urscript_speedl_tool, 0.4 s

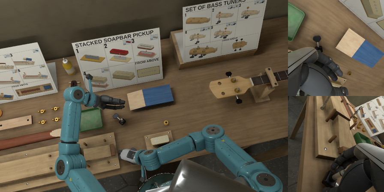R -75 1253 160, 0 100 -1, -91 0 41, 42, tips 15 18 124, 24 75 125, 6 76 125. L -104 1074 383, 99 12 -3, 12 -99 0, 23, tips 15 -28 125, 24 -66 125, 7 -66 125. Base. Camera 1273, 0 93 36, 100 0 0

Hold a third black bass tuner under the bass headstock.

speedl(in_tool([0.000, -0.001, 0.008, 0.00, 0.00, 0.00]), a=5) # right
rq_move(158) # right
set_thumb([0.000, 0.011, 0.000]) # right
set_index([0.000, -0.008, 0.000]) # right
set_middle([0.000, -0.009, 0.001]) # right
speedl(in_tool([0.000, 0.000, 0.000, 0.00, 0.00, 0.00]), a=5) # left
rq_move(193) # left
set_thumb([0.000, 0.000, 0.000]) # left
set_index([0.000, 0.000, 0.000]) # left
set_middle([0.000, 0.000, 0.000]) # left
set_base([0.000, 0.000, 0.000])
